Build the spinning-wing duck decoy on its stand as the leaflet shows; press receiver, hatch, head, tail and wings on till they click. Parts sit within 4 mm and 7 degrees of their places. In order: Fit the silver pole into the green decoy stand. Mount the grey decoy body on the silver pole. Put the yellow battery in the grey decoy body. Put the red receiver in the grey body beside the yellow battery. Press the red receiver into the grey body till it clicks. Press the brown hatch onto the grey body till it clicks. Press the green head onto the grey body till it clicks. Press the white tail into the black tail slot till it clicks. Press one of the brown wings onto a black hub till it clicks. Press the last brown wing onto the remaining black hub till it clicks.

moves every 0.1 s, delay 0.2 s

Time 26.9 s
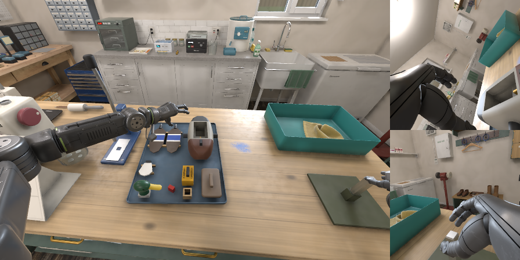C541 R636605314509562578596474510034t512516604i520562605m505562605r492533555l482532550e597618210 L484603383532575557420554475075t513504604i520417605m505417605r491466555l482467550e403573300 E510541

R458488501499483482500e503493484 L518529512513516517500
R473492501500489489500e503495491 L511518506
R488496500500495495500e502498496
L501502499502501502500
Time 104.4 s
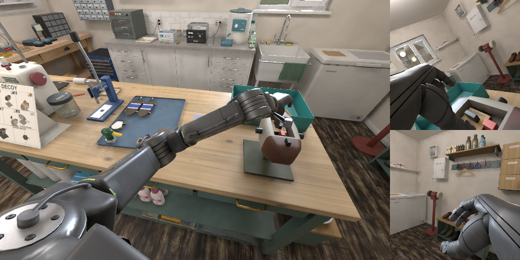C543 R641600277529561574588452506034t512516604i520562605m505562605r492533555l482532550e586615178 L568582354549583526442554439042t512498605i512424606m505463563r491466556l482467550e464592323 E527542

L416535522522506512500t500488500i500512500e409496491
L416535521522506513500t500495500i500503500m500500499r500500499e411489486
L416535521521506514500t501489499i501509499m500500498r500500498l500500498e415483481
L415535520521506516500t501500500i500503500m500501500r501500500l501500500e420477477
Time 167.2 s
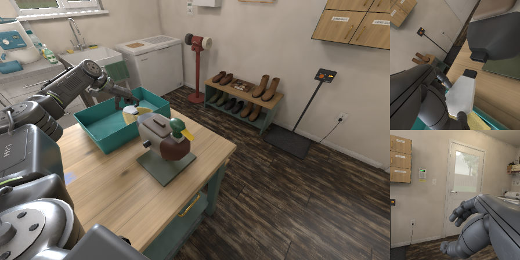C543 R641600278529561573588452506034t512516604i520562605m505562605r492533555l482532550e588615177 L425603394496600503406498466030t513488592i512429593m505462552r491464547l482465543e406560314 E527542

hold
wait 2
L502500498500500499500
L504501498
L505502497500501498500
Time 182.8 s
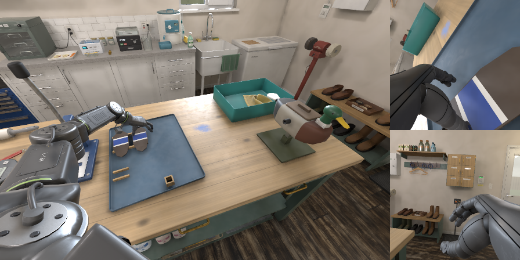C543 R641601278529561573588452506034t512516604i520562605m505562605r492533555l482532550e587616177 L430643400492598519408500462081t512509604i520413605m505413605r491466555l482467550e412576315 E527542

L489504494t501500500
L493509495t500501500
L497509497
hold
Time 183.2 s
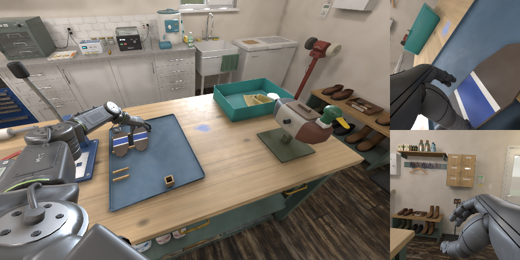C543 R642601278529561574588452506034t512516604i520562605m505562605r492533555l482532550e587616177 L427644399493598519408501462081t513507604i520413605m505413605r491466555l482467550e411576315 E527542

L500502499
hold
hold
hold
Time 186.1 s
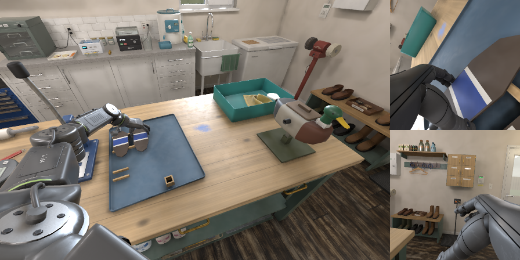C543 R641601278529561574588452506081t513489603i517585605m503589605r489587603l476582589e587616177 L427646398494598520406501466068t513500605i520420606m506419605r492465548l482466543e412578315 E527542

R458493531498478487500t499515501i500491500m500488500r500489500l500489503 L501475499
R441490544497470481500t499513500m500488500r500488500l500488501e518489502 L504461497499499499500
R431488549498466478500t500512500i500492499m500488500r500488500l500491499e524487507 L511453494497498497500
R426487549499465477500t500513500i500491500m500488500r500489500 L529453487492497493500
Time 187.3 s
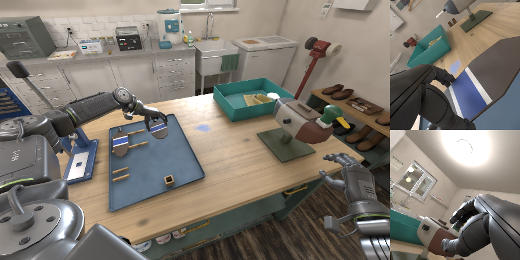C543 R584590313501555584513417554023t513523604i517558605m503559605r490559602l477561592e603610196 L461620383517598492412511454068t513500605i520420606m506419605r492465548l482466543e404567311 E527542

R412480522503474467500t500493502i500503501m500501501e522472568 L576481465484496486500e512502510
R413480518502474465500e519466572 L576481465484496486500e514503513
R415481514502476463500e514461576 L575482464484496486500e517505512
R419482510502477461500 L576482464484496486500e520506514
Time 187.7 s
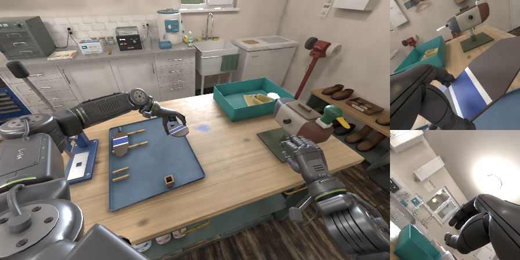C543 R557585321496553585471418549021t513524604i517557605m503558605r490559602l477561592e609604215 L485614373531592477416515448068t513500605i520420606m506419605r492465548l482466543e407567313 E527542

R424484507503479460500 L575483463484496486500
R432486505503481460500 L575483463484496486500
R442489504502483462500 L571483465485496486500
R460493501501488471500 L553487473489497490500
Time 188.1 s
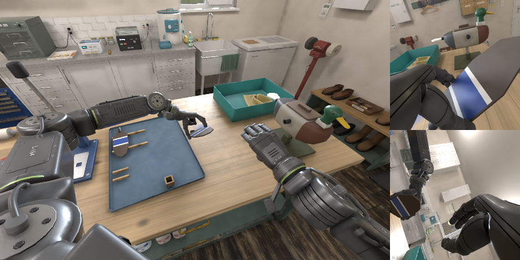C543 R533580324499551586431437537025t513521605i517558605m503559605r490559602l477561592e610591238 L508609362544582464421517442068t513500605i520420606m506419605r492465548l482466543e413569317 E527542

R478496500
L514496491
hold
L502499498500500499500
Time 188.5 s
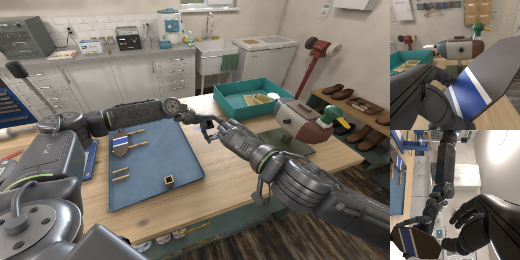C543 R523578325503550586415456528025t513521605i517558605m503559605r490559602l477561592e608580249 L521606355552574458424518438068t513500605i520420606m506419605r492465548l482466543e418571320 E527542

hold
L500499499
R500501500501500500500
R501508508502501500500
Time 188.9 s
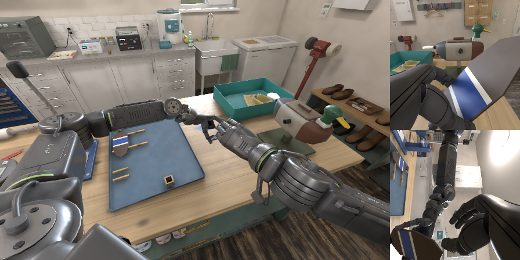C543 R523578325503551586414457528025t513521605i517558605m503559605r490559602l477561592e608580250 L522606355553574457424519438068t513500605i520420606m506419605r492465548l482466543e418571320 E527542

R503517517504501500500
R505523526
R506526530
R506526532
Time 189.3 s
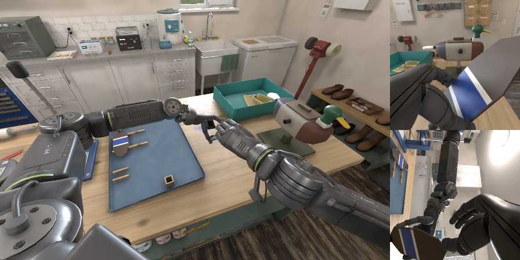C543 R524582330503548588414456528025t513521605i517558605m503559605r490559602l477561592e607583250 L522605355553574458424519438068t513500605i520420606m506419605r492465548l482466543e418571320 E527542

R506526532
R506523529
R505519525
R504512516
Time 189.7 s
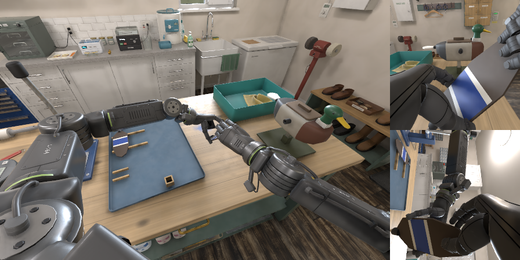C543 R525590340504548588414456527025t513521605i517558605m503559605r490559602l477561592e604587251 L522606355553574458424519438068t513500605i520420606m506419605r492465548l482466543e418571320 E527542

hold
hold
hold
hold
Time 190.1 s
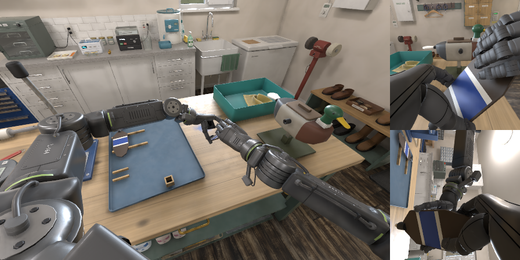C543 R526593344504548588414456527025t513521605i517558605m503559605r490559602l477561592e602588252 L522606355553574458424519438068t513500605i520420606m506419605r492465548l482466543e418571320 E527542

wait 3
R501499498
hold
hold
Rt500507500i500495500m500494500r500494500l500495500
hold
Rt500507500i500495500m500494500r500494500l500495500
Rt500506500i500495500m500494500r500494500l500495500
Rt500506500i500495500m500494500r500494500l500495500
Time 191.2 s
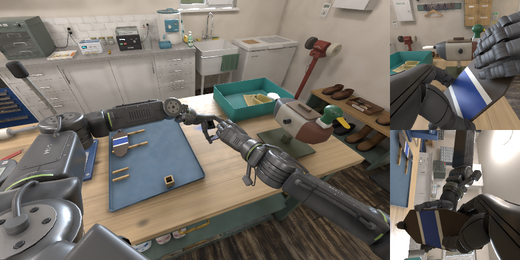C543 R527593344504548588414456527015t513526605i517554605m503554606r490554602l477557592e602588252 L522606355553574458424519438068t513500605i520420606m506419605r492465548l482466543e418571320 E527542

Rt500506500i500495500m500494500r500494500l500495500
Rt500506500i500495500m500494500r500494500l500495500
Rt500502500i500499500m500494500r500494500l500495500
Rt502522490i500488495m500495497l500493500
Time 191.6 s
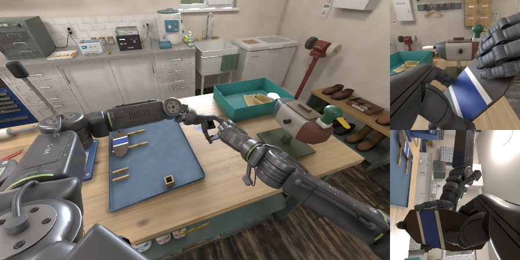C543 R527593344504548588414456527004t513532605i517549606m503547606r489547603l477551592e602588252 L522606355553574458424519438068t513500605i520420606m506419605r492465548l482466543e418571320 E527542

Rt506540473i499478488m501491493l500495500
Rt510548455i498470481m501487490
Rt508544459i498469480m501485490
Rt507542461i498467479m500483490r500499500l500499500
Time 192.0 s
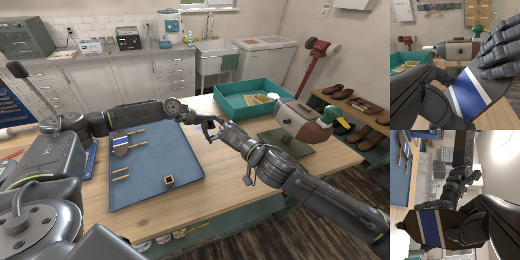C543 R527593344504548588414456527000t515538604i518550606m504545605r489542603l477544592e602588252 L522606355553574458424519438068t513500605i520420606m506419605r492465548l482466543e418571320 E527542

Rt506541462
hold
Lt503472498r500499499l500499499
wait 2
Lt502485501i499507501m499508500
Lt500499500i500499500m500499500r500501501l500501501
Lt500501500
Rt505541463 Lt500501500i500498500m500498500
Lt500501500i500498500m500498500
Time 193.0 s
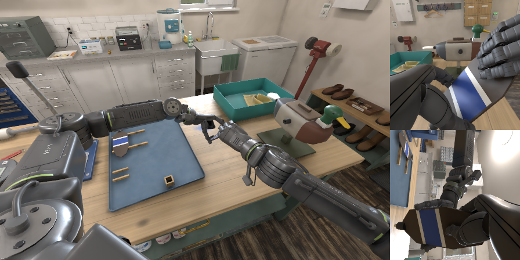C543 R527593344504548588414456527000t516539603i517550606m504545605r489542603l477543592e602588252 L522605355553574457424519438071t512502604i520419606m506418605r492465548l482466543e418571320 E527542

Lt500501501i500497500m500497500
Lt500506499i500495499m500494500r500500502l500500501
Lr500502503l501501504
Li500497499r500501505
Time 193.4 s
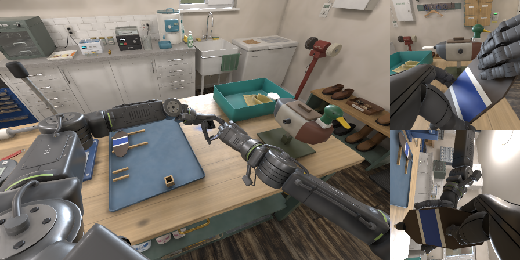C543 R527593344504548588414456527000t516539603i517550606m504545605r489542603l477543592e602588252 L522605355553574458424519438077t512505605i520416606m506415605r492466548l482466543e418571320 E527542

Lr500500503
Lr500500502
Rt504541464i498467478 Lt501500500r500500502l500500501
Ll500500501
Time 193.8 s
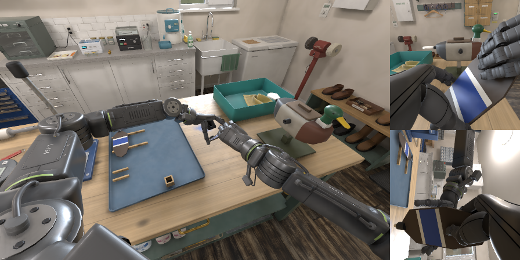C543 R527593344504548588414456527000t516539603i517550606m504545605r489542603l477543592e602588252 L522605355553574458424519438081t512509603i520412605m506411605r492467553l482467547e418571320 E527542

Ll500500501
Lr500500501l500500502
Ri498466478r501494496
hold
hold
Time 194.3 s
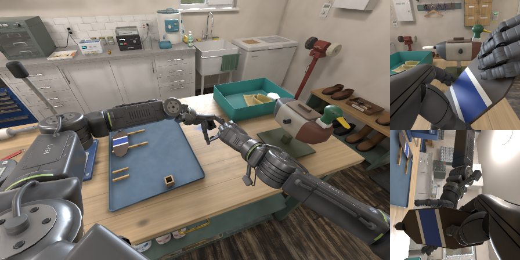C543 R527593344504548588414456527000t515539603i518549605m504545605r489542603l477543592e602588252 L522605355553574458424519438081t513509603i520412604m506411605r492467555l482467549e418571320 E527542

Rr501494497
hold
hold
Rt503541464i498466477r501498499
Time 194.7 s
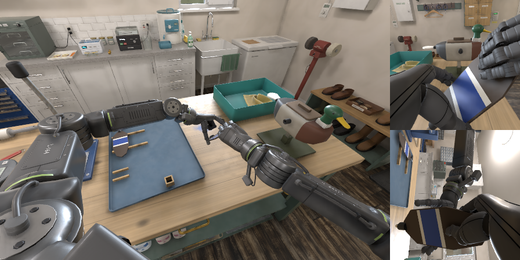C543 R527593344504548588414456527000t516539603i517549606m504544605r489539601l477543592e602588252 L522605355553574458424519438081t513509603i520412604m506411605r492467555l482467550e418571320 E527542

Rr501500500 L498497501
L494492504
R507494497498502505500r501496498 L488484510
R519486496492504513500r501494497 L482475516
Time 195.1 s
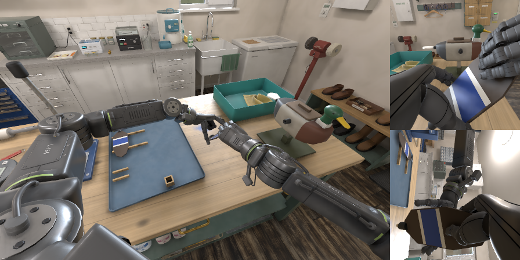C543 R527593344504548588414456527000t516538603i517549605m504544605r490540601l477543592e602588252 L521605355553574458424519438081t513509603i520412604m506411605r492467555l482467550e418571320 E527542

R531479495487506520500 L481463517e495485500
R539474494484506525500t502541464r501497499 L485449513e497479502
R543472493483507527500r501499499 L491437507
R544471493483507528500e525471480 L496430502
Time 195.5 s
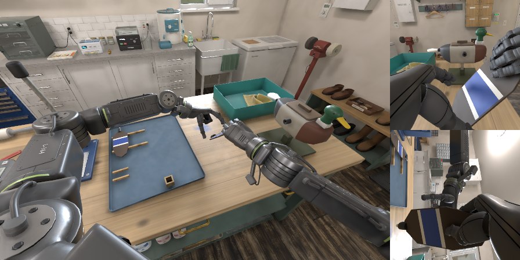C543 R532590343500555583422448535000t516538603i517549605m504544605r489539601l477543592e607585249 L516598360553574458424519438081t513509603i520412604m506411605r492467555l482467550e416567319 E527542

R545470493483507528500t502541465r501497498e525468479 L499439499
R545471492483507528500r501495497e523468478 L500459498
R546472492483506528500e522470475
R546472492483506528500e519469476
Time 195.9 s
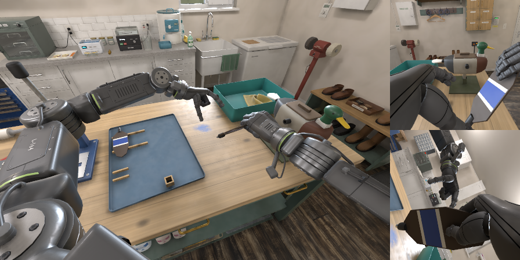C543 R545582342488568572442436551000t515538603i517549605m504544605r490540601l477543592e614576242 L515578362553574458424519438081t513509603i520412604m506411605r492467555l482467550e415560320 E527542

R546472492483506529500
R546472491483506529500
R547473490484505530500
R547473490485505530500
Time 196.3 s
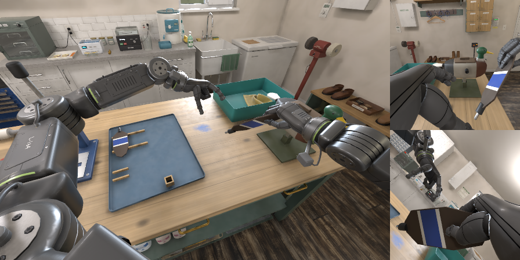C543 R558574339470574560466433566000t515538603i517549605m504544605r490539601l477543592e620567234 L515575361553574458424519438081t513509603i520412604m506411605r492467555l482467550e416560320 E527542

R547473490485504530500r500497498
R547473490486503531500 L500499499
R547473489486502531500
R546474488487501532500
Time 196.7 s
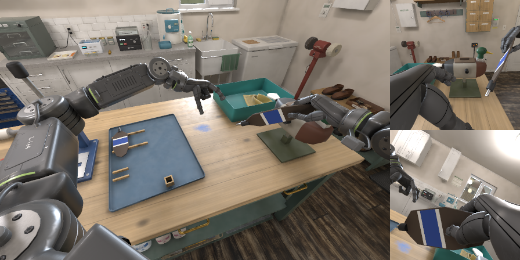C543 R572566336450571550490438578000t515538603i517549605m504544605r490539601l477543592e623562227 L515575361553574458424519438081t513509603i520412604m506411605r492467555l482467550e416560321 E527542

R546475487488500532500
R546476487490500532500i497465476
R539479489492500527500
R525486492495500518500
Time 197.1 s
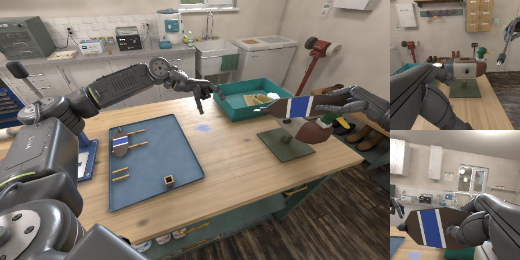C543 R586558333429557541510450586000t515538603i517549605m504544605r490540601l477543592e624566223 L515575362553574458424519438081t513509603i520412604m506411605r492467555l482467550e415560321 E527542

hold
hold
hold
hold
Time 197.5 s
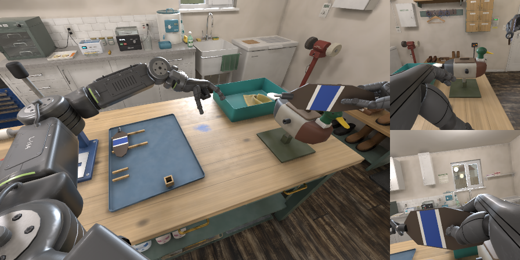C543 R594553331419545539519458589000t515538603i518549605m504544605r490540601l477543592e623567222 L515575362553574458424519438081t513509603i520412604m506411605r492467555l482467550e415560321 E527542

hold
hold
R499500499
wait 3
B501497502
R499499499 B504491504
